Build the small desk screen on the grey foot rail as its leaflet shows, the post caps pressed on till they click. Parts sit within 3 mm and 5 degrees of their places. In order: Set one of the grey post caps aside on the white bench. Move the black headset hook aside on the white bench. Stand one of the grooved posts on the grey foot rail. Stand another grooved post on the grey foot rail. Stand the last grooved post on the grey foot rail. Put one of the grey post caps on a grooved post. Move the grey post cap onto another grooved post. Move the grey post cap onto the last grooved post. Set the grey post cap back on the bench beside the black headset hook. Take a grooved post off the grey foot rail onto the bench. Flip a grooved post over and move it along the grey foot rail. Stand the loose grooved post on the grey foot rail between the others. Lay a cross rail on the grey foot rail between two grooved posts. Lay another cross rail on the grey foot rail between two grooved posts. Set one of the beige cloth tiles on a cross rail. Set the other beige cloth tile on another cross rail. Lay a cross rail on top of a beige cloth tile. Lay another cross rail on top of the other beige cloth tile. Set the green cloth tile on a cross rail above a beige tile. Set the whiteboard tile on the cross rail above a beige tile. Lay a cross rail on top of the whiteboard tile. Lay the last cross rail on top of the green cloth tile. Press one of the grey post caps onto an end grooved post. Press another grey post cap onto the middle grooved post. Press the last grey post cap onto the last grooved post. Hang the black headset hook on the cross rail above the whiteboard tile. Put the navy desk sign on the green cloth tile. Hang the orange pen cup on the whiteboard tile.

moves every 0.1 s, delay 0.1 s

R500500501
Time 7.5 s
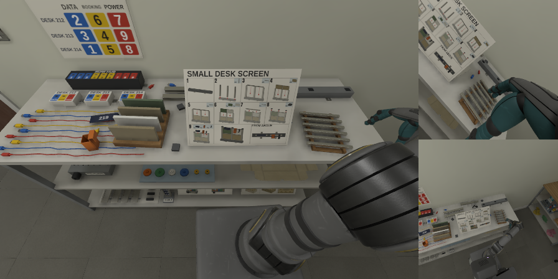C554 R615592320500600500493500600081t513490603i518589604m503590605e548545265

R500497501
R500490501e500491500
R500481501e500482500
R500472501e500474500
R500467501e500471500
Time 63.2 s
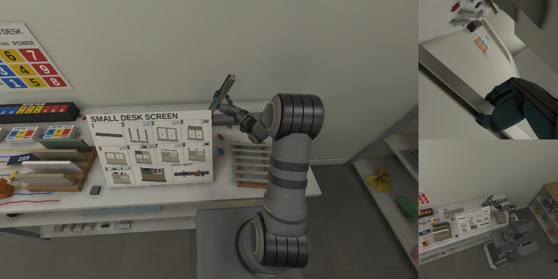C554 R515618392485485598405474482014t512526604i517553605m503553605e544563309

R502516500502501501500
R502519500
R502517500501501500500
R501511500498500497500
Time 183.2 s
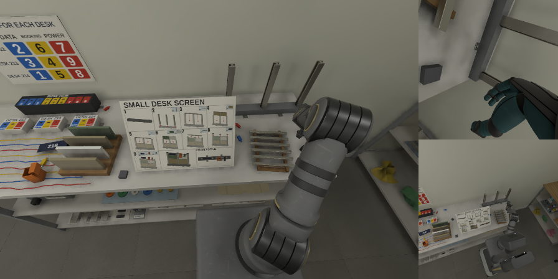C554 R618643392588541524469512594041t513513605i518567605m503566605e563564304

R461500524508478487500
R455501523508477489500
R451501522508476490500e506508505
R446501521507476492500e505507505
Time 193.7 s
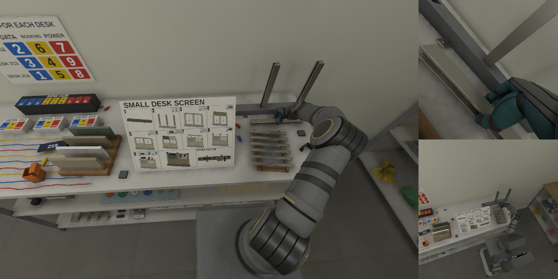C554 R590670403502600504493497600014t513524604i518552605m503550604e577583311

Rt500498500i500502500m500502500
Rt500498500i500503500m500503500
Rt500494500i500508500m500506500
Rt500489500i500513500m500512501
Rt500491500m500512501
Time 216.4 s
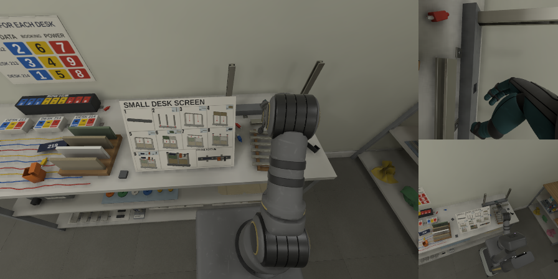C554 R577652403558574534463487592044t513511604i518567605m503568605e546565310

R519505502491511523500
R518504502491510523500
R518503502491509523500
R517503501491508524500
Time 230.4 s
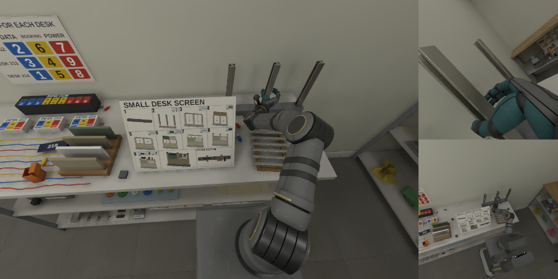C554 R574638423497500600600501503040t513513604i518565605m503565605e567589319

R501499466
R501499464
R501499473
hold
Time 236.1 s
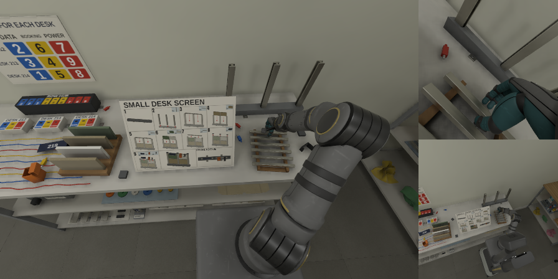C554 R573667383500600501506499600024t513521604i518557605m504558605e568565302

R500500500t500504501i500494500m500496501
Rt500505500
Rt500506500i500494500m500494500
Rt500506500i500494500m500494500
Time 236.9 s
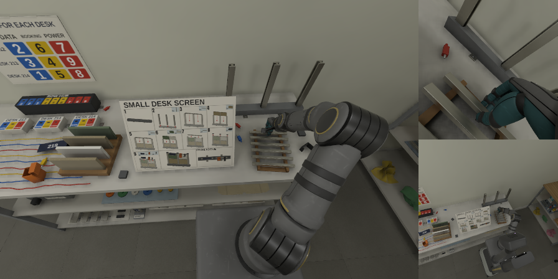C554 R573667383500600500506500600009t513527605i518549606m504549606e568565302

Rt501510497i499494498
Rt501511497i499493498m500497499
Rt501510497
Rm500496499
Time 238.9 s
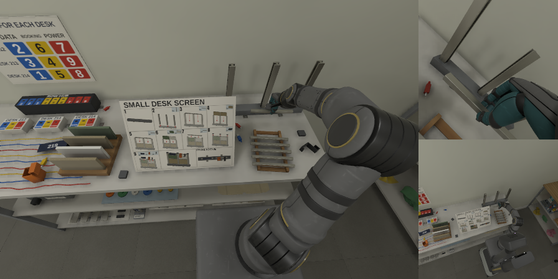C554 R569634386499600508503492600008t513528605i517548606m503549606e562553288

B501500500
B509502500
B520504500
B528506500
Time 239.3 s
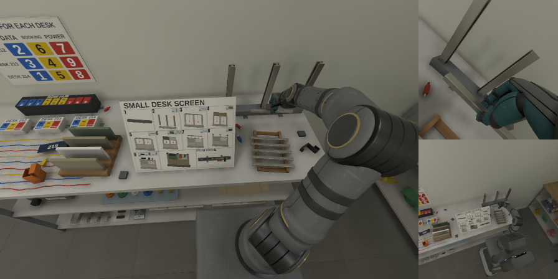C554 R569634387499600508503492600008t513528605i517548606m503549606e562553289

B524505501
hold
hold
hold
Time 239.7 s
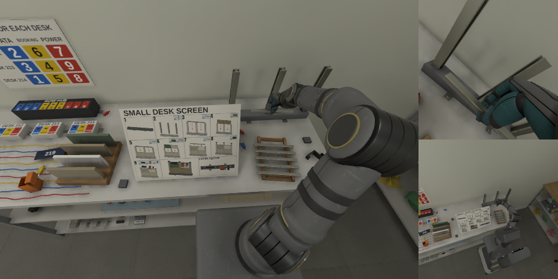C554 R569634386499600508503492600008t513528605i517548606m503549606e562553287

hold
hold
R498486505501500500500
R495471508503500500500
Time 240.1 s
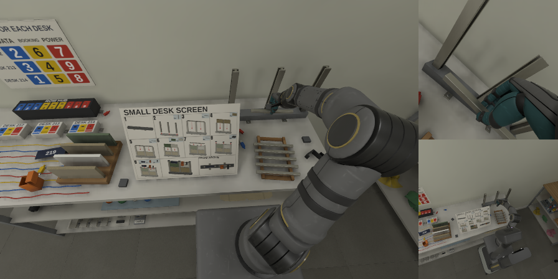C554 R569634387499600508503492600008t513528605i517548606m503549606e562553288

R491454513505499500500
R488443516506499501500
R487437519508498501500
R484435522509498502500
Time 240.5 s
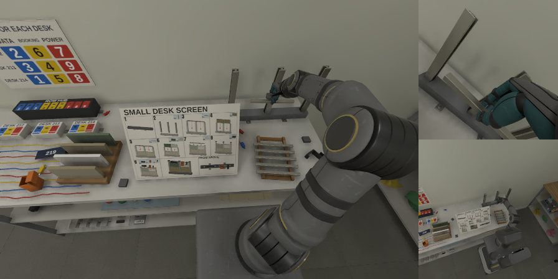C554 R566618391499599514502486599008t513528605i517548606m503549606e559551285

R483436526510498502500
R480439531511498503500
R478447538514498504500
R476459543516498504500
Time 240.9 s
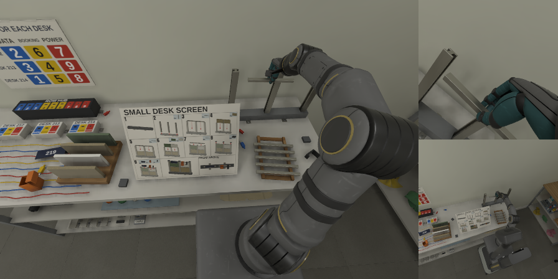C554 R560599400496597525501475597008t513528605i517548606m503549606e557551286

R476477541517498504500
R478493535516498504500
R485501523
Rt500509497
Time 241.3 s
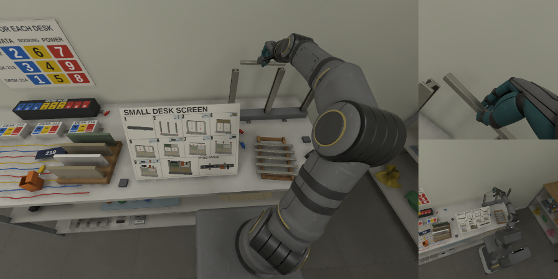C554 R553594412491591540500460592008t513528605i517548606m503549606e558554292

R497502505
hold
R500500501501500500500
hold
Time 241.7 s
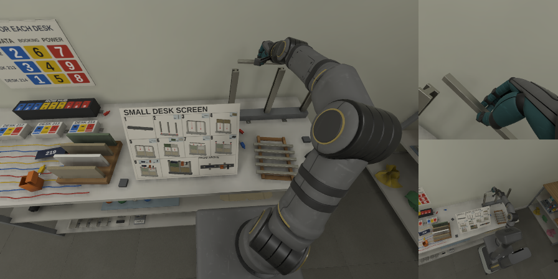C554 R552594413490590542500458591008t512528605i517548606m503549606e558554292

hold
hold
R501506499502499501500
R501512498504498502500
R502515498
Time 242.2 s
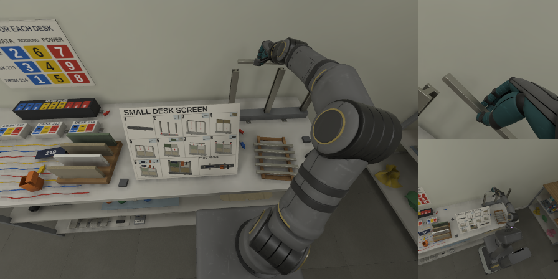C554 R552595413490590543500457590008t512528605i517548606m503549606e559554292

R502514498
R503510500
R504507500
R504506501500500497500
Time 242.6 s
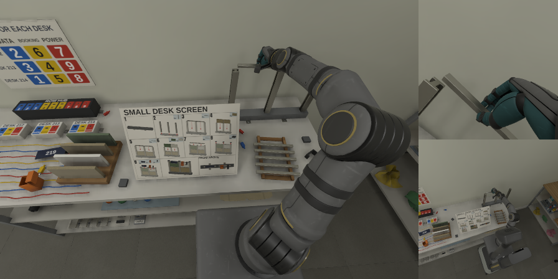C554 R552599413488588545499454589008t512528605i517548606m503549606e562555292

R502507500501500494500
R500506497501500493500
R499504495500500495500
R499502495497500497500t502509498
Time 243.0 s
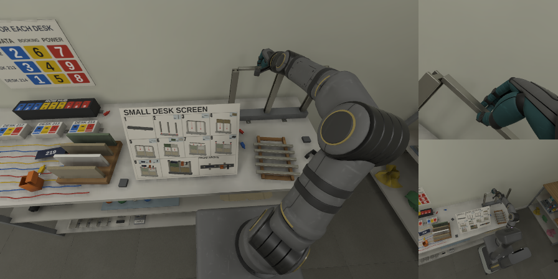C554 R553601413493589546497454589008t512528605i517548606m503549606e561555291

R499501497494500498500
R499500500490500499500
R500500502487500499500
R500500503484500499500
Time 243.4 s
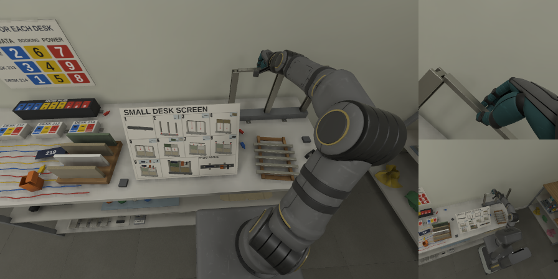C554 R553601412495591542496458591008t513528605i517548606m503549606e559554292

R500500504483500499500
R500500504482500499500
R500500504482500499500
R500500504483500498500
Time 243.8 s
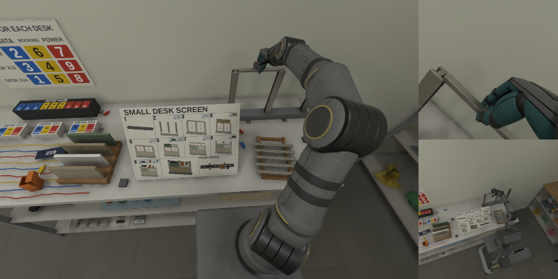C554 R553602412495597525496474597008t513528605i517548606m503549606e557556297

R499500504484500499500
R499501504488500499500
R500503504491501499500
R500503503
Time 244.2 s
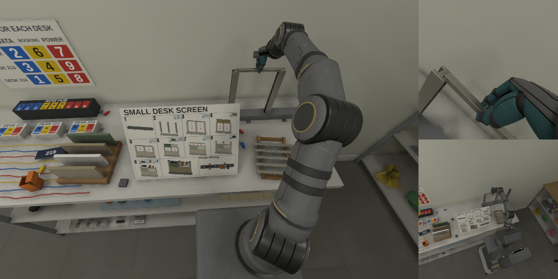C554 R553602413497600507495493600008t513528605i517548606m503549606e555563306

hold
hold
hold
hold
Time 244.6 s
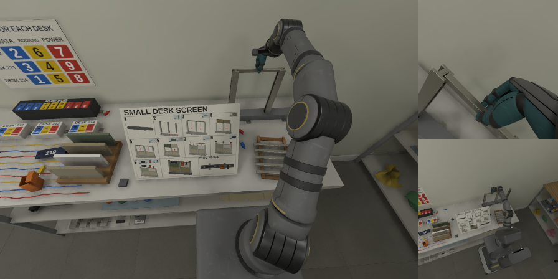C554 R553603413498600504496496600008t513528605i517548606m503549606e555564307

R500507500
R501514500499500500500
R501520500499500499500
R501522500
R501523500499500499500
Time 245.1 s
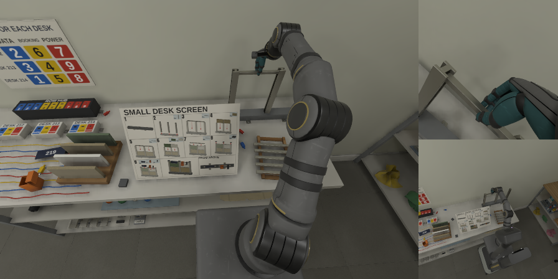C554 R553607413498600503496497600008t513528605i517548606m503549606e555564308

R501523500499500499500t500509497
R501526500
R500530500499500499500
R500537500
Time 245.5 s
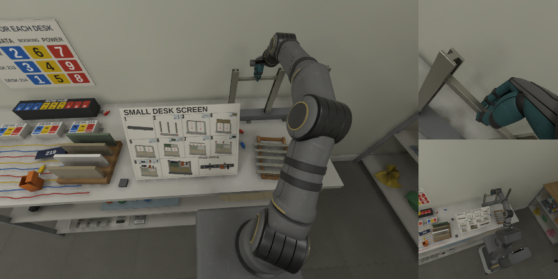C554 R553614413499600502496498600008t512528605i517548606m503549606e555565308

R500541500
R501545500
R500546500
R500547499
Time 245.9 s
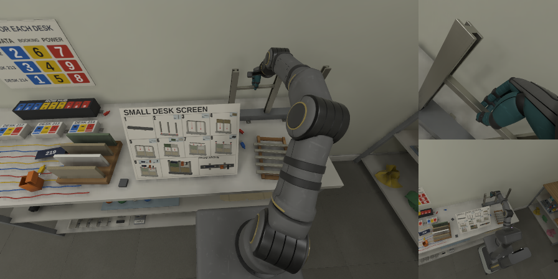C554 R553627414500600502496498600008t512528605i517548606m503549606e556567310

R500547500
R500547499
R500547500
R500547499
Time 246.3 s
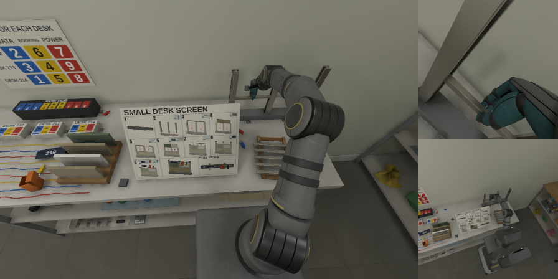C554 R553642413500600502496498600008t512528605i517548606m503549606e557571313

R501546500
R501540500
R501533500
R501524499
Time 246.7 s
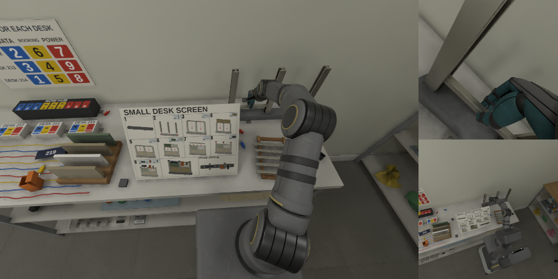C554 R553655413499600502496498600008t512528605i517548606m503549606e557576316

R500517499
hold
hold
R501502500
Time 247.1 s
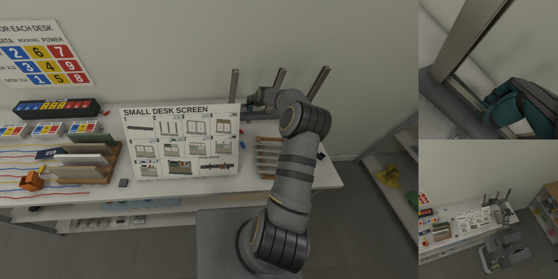C554 R553661413500600502496498600008t512528605i517548606m503549606e557577317

hold
hold
hold
Rt500507499i500495498m500498499
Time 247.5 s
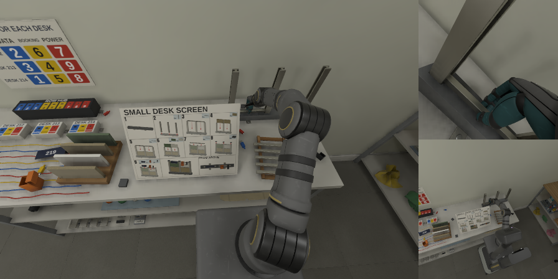C554 R553661413500600502496498600008t513528605i517548606m503549606e557577318

Rt500502500i500498500m500499500
Rt500499500i500501500m500501500
Ri500501500m500501500
Rt500498500i500502500m500502500
Rt500498500i500503500m500503500
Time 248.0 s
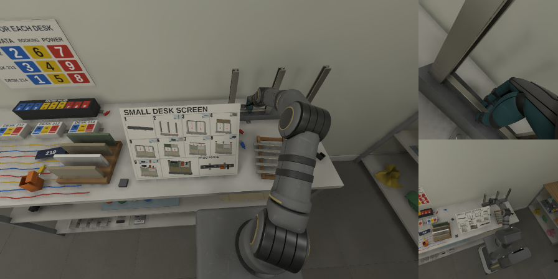C554 R553661413500600502496498600011t513526605i518549606m503550606e557578318

Rt500495499i500507499m500506499
Rt500494499i500508499m500507499
Rt500496499
Rt500498500i500503500
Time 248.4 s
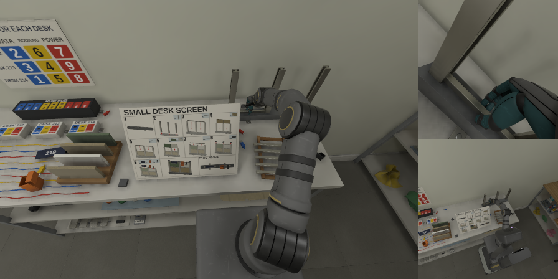C554 R553661413500600502496498600022t513522604i518556605m503556605e557578318

R500498500
R500489499
R501479498
R503473493
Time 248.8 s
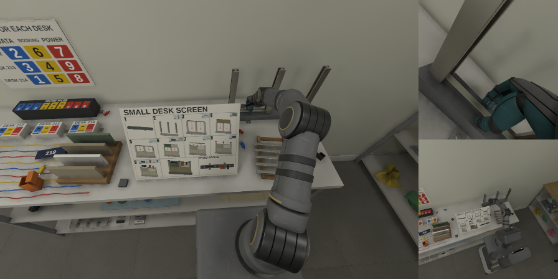C554 R553660413500600502496498600025t512521604i518558606m503558605e557576317

R506474485500502500500
R511483472499503500500
R517493460498505500500
R518501457498507500500
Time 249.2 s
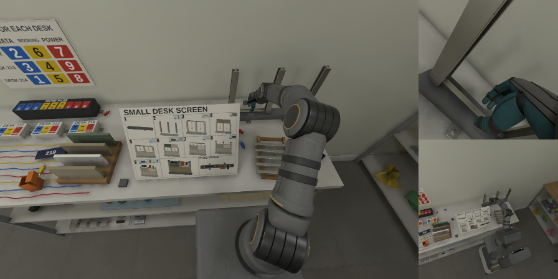C554 R555653408500600502498498600025t512521605i518558606m503558605e558569311

R517506461498508500500
R511506473
hold
hold
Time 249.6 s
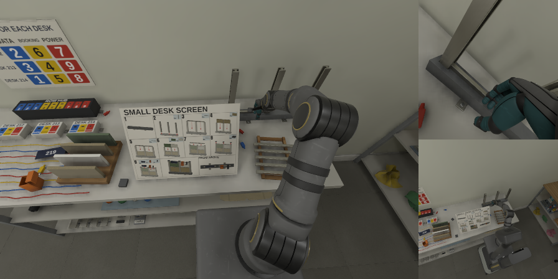C554 R559654398500600500504500600025t512521605i518558606m503558605e557564306

hold
hold
hold
B496498500
B486494500
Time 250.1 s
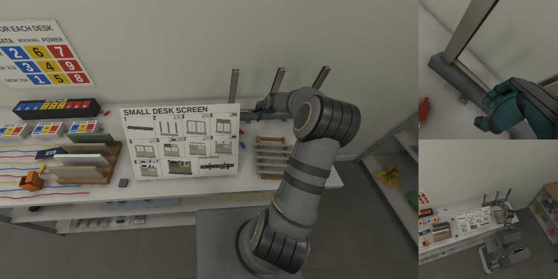C554 R560655396500600500505500600025t512521605i518558606m503558605e558563305

B471488500
B458483499
B449479499
B448478499
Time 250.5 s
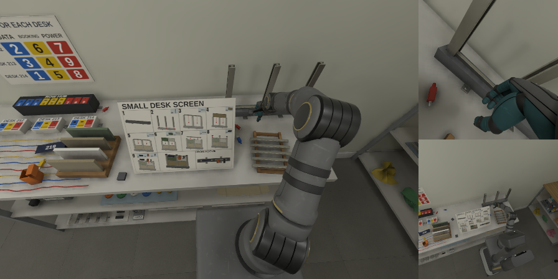C554 R560655396500600500505500600025t512521605i518558606m503558605e559563302

B452480500
B462485500
B476490500
hold
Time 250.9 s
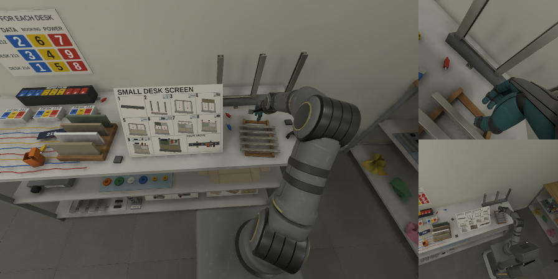C554 R560654397500600500505500600025t512521605i518558606m503558605e557563307

hold
hold
hold
hold
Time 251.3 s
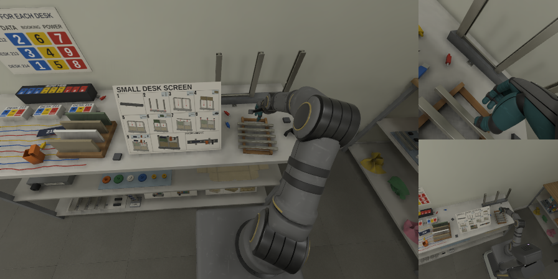C554 R560655396500600500505500600025t512521605i518558606m503558605e557563305

hold
hold
R500510500
R500521499
R500529499
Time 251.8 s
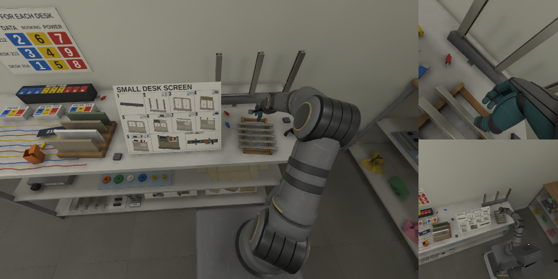C554 R560656396500600500505500600025t512521605i518558606m503558605e557564307

R500530499
R499526500
R500520500
R500513500
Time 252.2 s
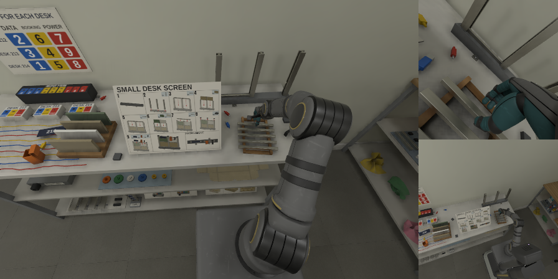C554 R560665396500600500505500600025t512521605i518558606m503558605e557568310

hold
hold
Rt500504500i500496500m500497500
Rt500506500i500494500m500495500
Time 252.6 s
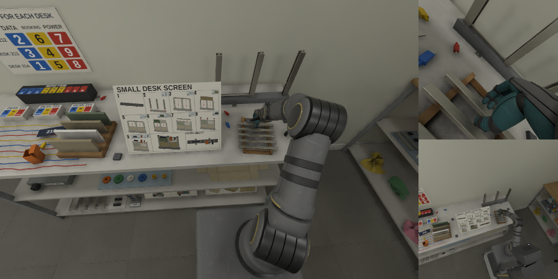C554 R560667396500600500505500600025t512521605i518558606m503558605e557568311

Ri500494500
Rt500505500i500494500m500495500
Rt500504500i500494500m500495500
Rt500504500i500494500m500495500
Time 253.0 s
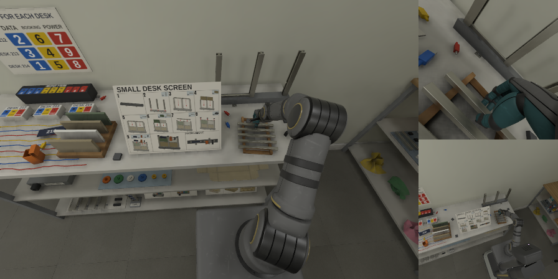C554 R560667396500600500505500600012t513527605i518551606m503552605e557568311

Rt500501500i500498500m500495500
Rt500500499i500499499m500495500
Rt501505498i500495498m500499499
Rt501510497i500493498
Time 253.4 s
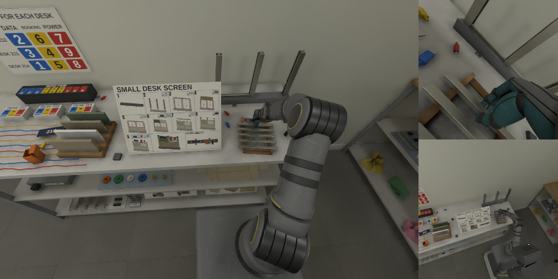C554 R560667396500600500505500600010t512526605i518549606m503549606e557568311

hold
Rm500499499
Rt500508498i499494498
hold
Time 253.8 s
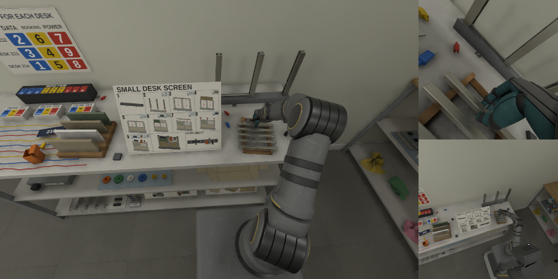C554 R560667396500600500505500600008t513528604i518548606m503549605e557568311

hold
R500487500
R500473501
R499458504502500499500
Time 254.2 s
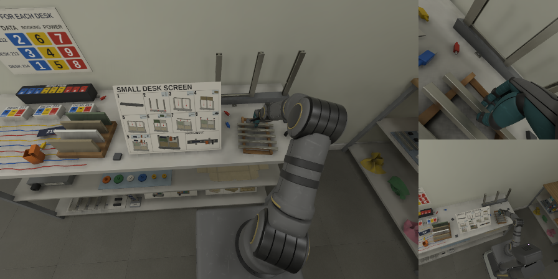C554 R560666396500600500505500600008t512528604i518548606m503550605e557567310

R497449506505500499500
R495441510508500498500
R494434512510500498500
R493429513511500498500
